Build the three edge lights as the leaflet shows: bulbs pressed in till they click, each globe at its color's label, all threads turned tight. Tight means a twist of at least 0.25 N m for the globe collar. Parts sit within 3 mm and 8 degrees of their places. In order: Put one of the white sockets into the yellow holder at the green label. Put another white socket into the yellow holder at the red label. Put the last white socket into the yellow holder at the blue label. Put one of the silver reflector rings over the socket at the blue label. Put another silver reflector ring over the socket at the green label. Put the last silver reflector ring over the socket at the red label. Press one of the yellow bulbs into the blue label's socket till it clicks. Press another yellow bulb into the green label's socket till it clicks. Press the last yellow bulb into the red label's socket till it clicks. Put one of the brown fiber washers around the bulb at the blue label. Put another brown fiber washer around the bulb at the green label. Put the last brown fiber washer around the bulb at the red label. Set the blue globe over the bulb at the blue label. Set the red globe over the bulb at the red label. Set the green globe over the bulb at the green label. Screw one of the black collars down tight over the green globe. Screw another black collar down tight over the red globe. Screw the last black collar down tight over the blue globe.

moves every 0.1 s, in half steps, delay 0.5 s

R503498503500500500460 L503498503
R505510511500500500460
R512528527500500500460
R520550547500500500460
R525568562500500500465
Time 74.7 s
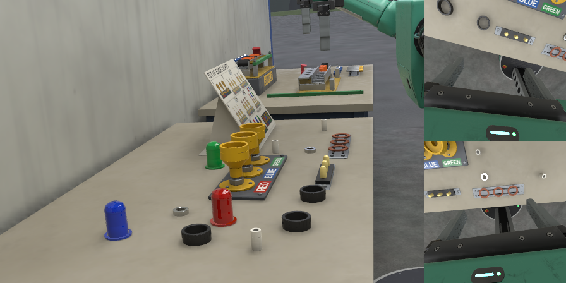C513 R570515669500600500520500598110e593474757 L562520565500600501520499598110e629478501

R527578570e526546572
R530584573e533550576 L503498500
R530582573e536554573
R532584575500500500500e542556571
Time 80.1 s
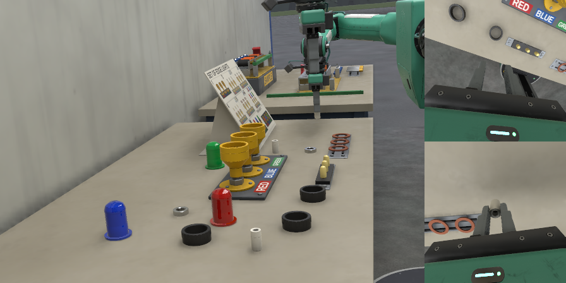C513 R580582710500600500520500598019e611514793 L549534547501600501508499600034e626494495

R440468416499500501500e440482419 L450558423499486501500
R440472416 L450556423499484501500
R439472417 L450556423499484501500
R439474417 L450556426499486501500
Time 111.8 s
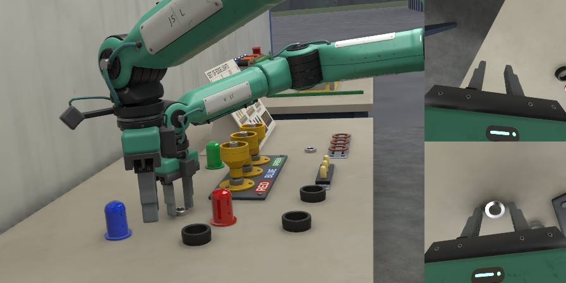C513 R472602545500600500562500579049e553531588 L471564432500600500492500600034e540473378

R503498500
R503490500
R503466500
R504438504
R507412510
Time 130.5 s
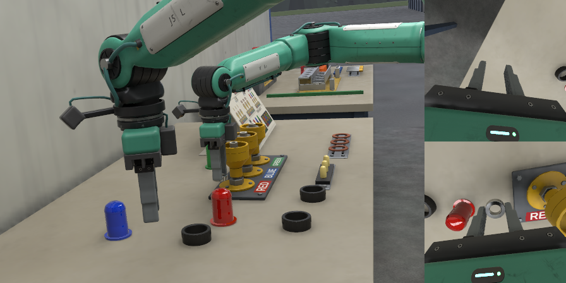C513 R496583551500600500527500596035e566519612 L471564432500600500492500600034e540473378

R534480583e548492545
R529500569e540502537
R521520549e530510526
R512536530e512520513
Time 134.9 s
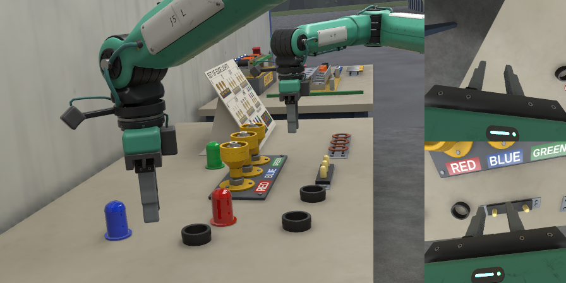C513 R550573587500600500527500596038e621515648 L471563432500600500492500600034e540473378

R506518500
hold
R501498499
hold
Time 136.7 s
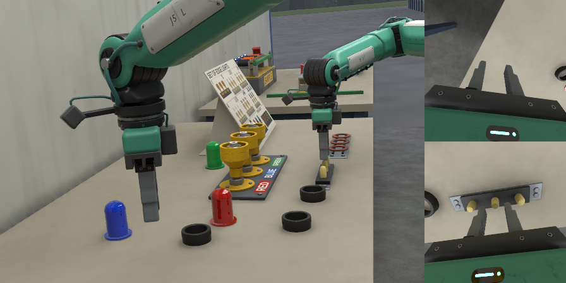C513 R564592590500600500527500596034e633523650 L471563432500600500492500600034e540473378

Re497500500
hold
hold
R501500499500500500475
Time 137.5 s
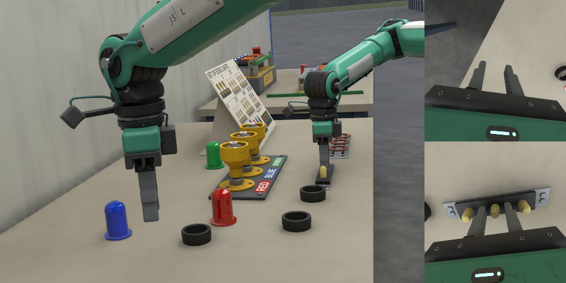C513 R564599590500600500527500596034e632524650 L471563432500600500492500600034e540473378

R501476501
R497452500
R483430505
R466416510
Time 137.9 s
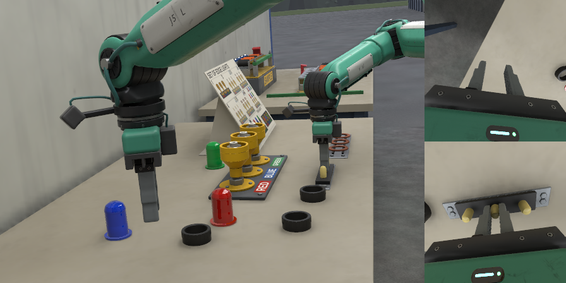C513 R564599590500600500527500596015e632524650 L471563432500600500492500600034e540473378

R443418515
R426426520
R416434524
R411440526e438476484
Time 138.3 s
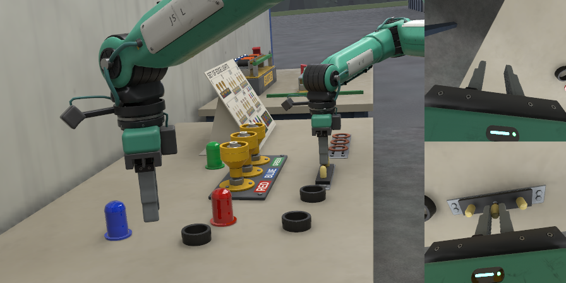C513 R563592590500600500527500596015e632523650 L471563432500600500492500600034e540473378

R409444525e436474481
R409448525e436474478
R407454527
R407462527
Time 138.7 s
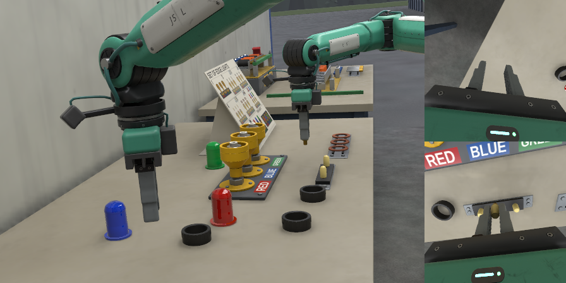C513 R551576594500600500527500596015e627518649 L471563432500600500492500600034e540473378

R420482523
R437502518
R461522512
R481532506
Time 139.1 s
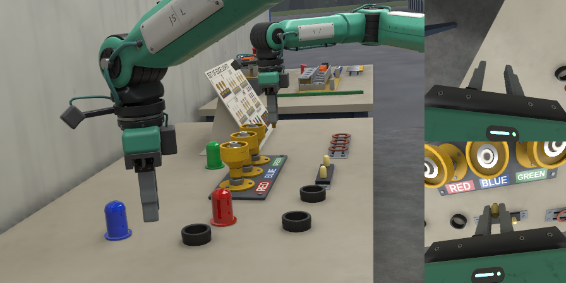C513 R531565600500600500527500596015e614513645 L471563432500600500492500600034e540473378

R496524504
R501508501
hold
hold
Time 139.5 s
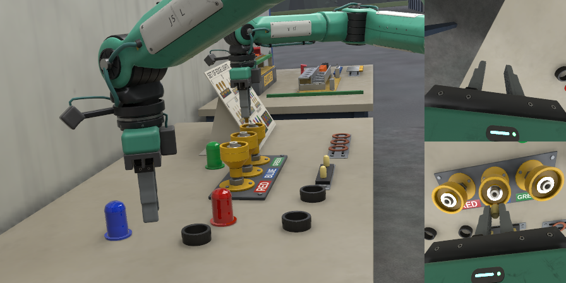C513 R515563604500600500527500596015e601512640 L471564432500600500492500600034e540473378

hold
R503500497
R504504499
R504508499
R503512500
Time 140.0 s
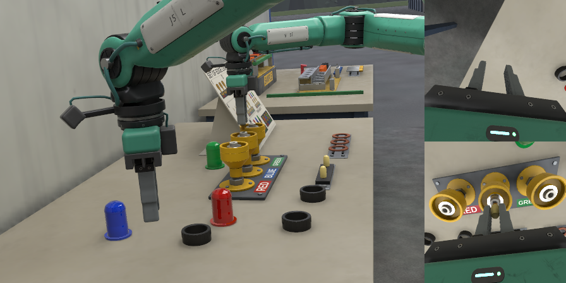C513 R514567605500600501527500596015e600513640 L471563432500600500492500600034e540473378

R503514500
R503516500
R503516500
R501516499
R501518499
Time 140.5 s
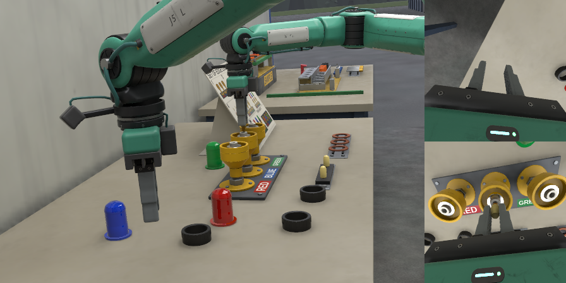C513 R514568605500600500527500596015e600514640 L471563432500600500492500600034e540473378

R503524500e496506498
R503530500e496508498
R503532500e496510498
R503534500
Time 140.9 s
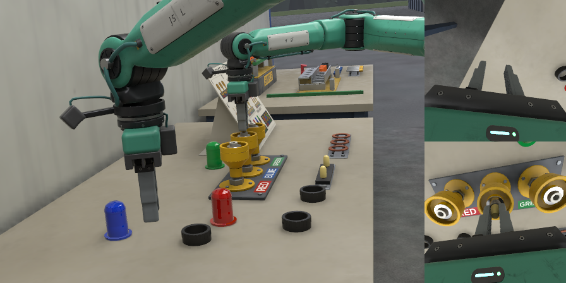C513 R514571605500600501527500596015e600515640 L471563432500600500492500600034e540473378

R503532500
R503524500
R503514500
R504508499
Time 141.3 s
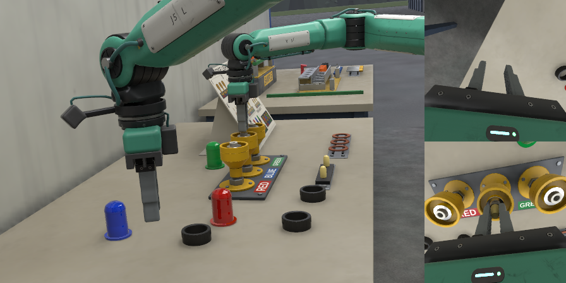C513 R514572605499600501527499596015e600515640 L472563432500600500492500600034e540473378

R504502499
hold
hold
R503498500500500500500
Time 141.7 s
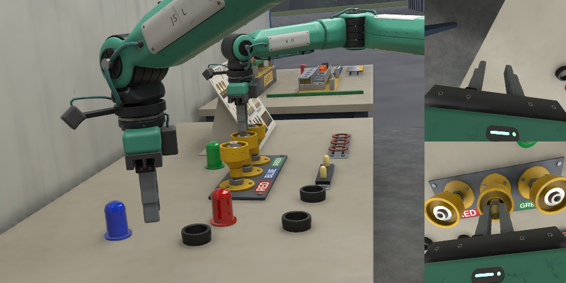C513 R514572605499600501527499596015e600515640 L471564432500600500492500600034e540473378

hold
hold
hold
R501498499500500500519
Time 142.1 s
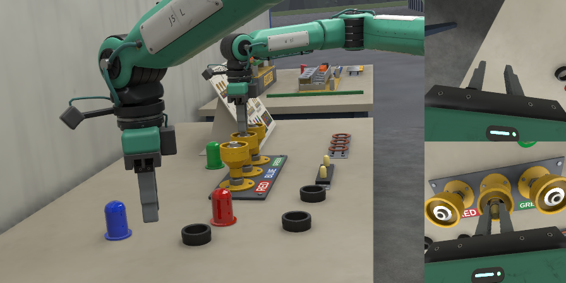C513 R514572605499600501527499596015e600515640 L471563432500600500492500600034e540473378

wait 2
R503498500
hold
R504482499
R504460499
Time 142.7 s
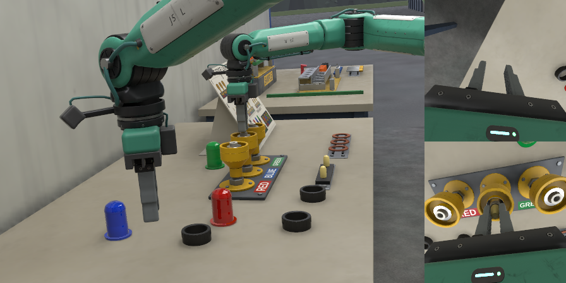C513 R514572605500600501527499596027e600514640 L471563432500600500492500600034e540473378

R513446499499502501500
R527448499499506499500
R551464499499510499500
R577486497500514500500
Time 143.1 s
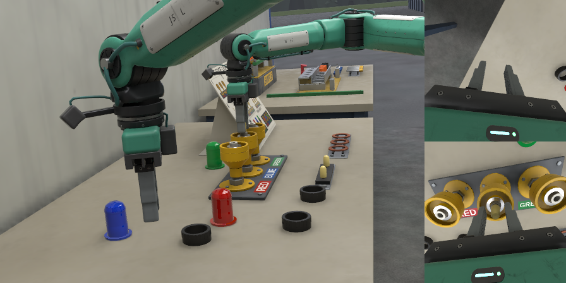C513 R514571605500600501527499596034e600514640 L471563432500600500492500600034e540473378

R596508497500516500500
R605522498500516500500
R606532496500516500500e585514527
R606538496500516500500e587514523
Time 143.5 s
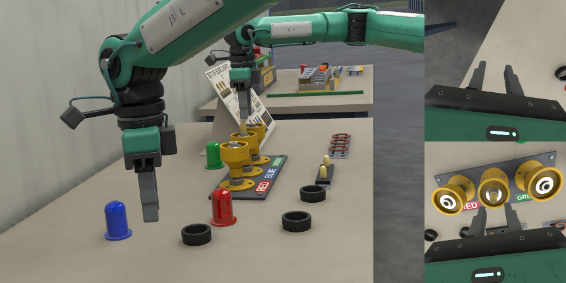C513 R517561605500600500530500596034e602511641 L471563432500600500492500600034e540473378

R605542495499516499500
R602548495499516499500
R592560496500516497500
R579568497501514499500
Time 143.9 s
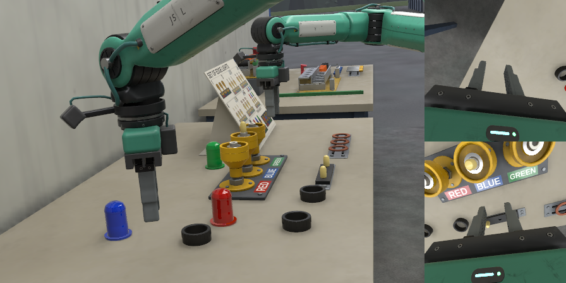C513 R537564604499600500540500592034e617513646 L471563432500600500492500600034e540473378

R552566497500512500500
R531556498499510499500
R513534499
R504512499500502500500
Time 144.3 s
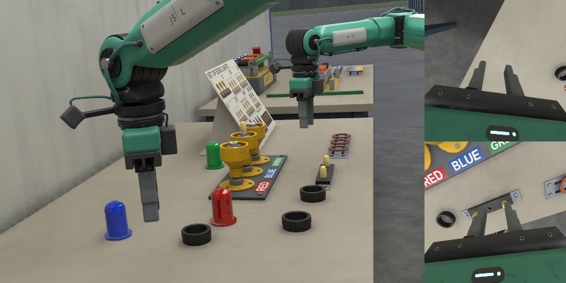C513 R558574603499600500550500586034e636517650 L471563432500600500492500600034e540473378

hold
hold
R500514497
R499532496
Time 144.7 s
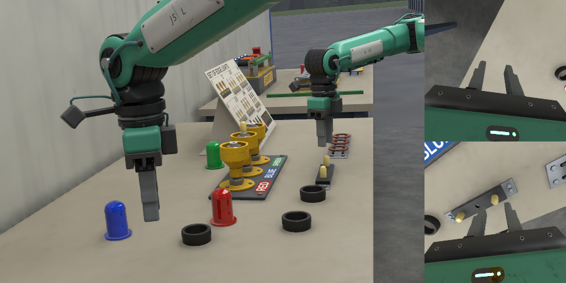C513 R568587602500600500557500582034e646521651 L471563432500600500492500600034e540473378

R500544497
R500542500
R501534499
R501524499
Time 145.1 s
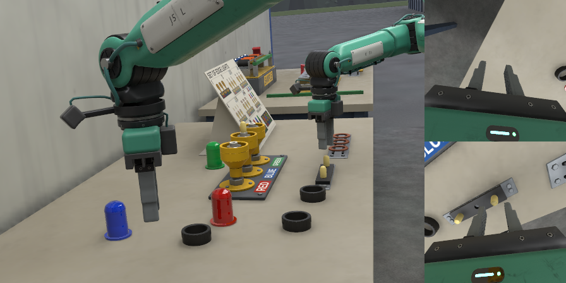C513 R568588602500600500558500582034e646522651 L471563432500600500492500600034e540473378

R501512499e493496501
hold
hold
hold
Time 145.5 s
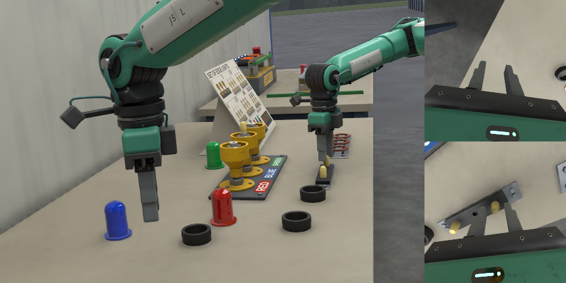C513 R568597602500600500558500582034e644524651 L471563432500600500492500600034e540473378

R503498500500500500474
hold
hold
hold
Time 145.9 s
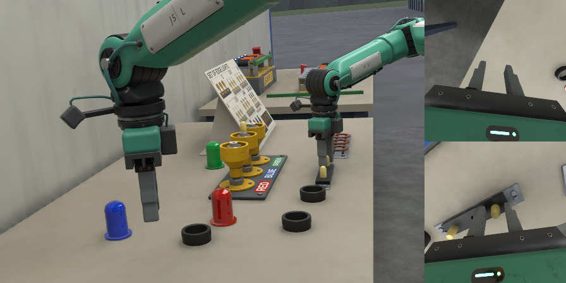C513 R568599602500600500558500582034e644524651 L471563432500600500492500600034e540473378

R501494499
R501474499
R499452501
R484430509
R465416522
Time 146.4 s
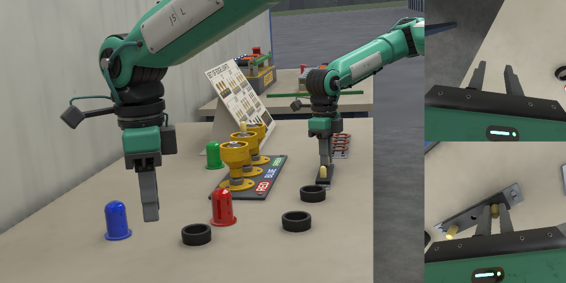C513 R568599602500600500558500582014e644524651 L471563432500600500492500600034e540473378

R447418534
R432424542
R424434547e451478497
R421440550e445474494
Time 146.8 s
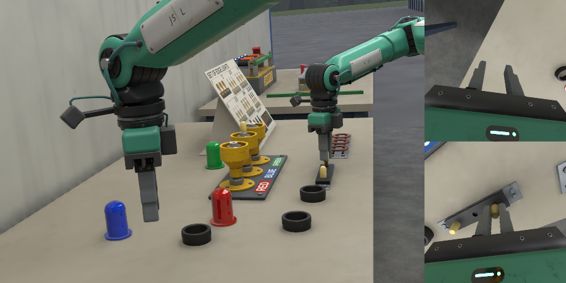C513 R567594602500600500558500582015e645523651 L471563432500600500492500600034e540473378

R419446551
R418448553
R416456551
R416464551
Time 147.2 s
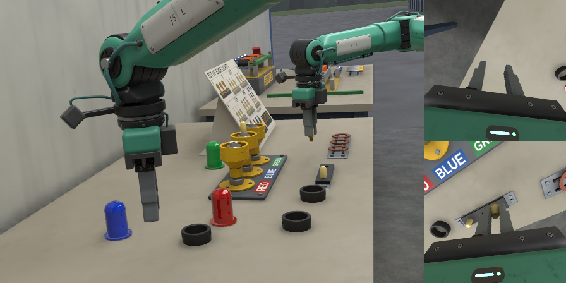C513 R557578609500600500558500582014e640519651 L471563432500600500492500600034e540473378

R425482546
R442502538
R465524524
R483534514e480506494
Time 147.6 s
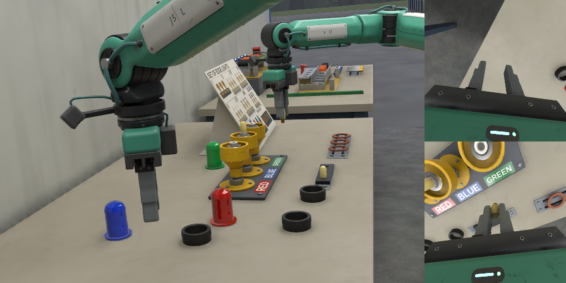C513 R540566620500600500558500582014e628515649 L471563432500600500492500600034e540473378

R496524504
hold
hold
hold
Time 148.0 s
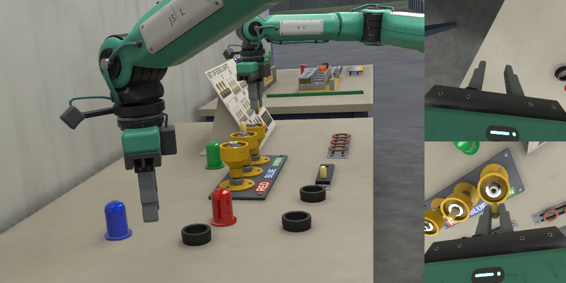C513 R524562629501600500558500582014e616513646 L471564432500600500492500600034e540473378

R501502499
R501504499
R501506499
R501510499
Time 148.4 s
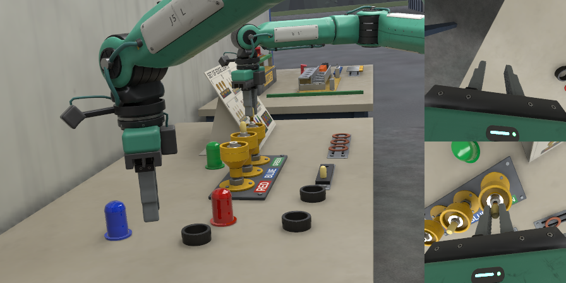C513 R522567631500600500558500582014e614514646 L471563432500600500492500600034e540473378

R501514499
R503514500
R503516500
R503516500
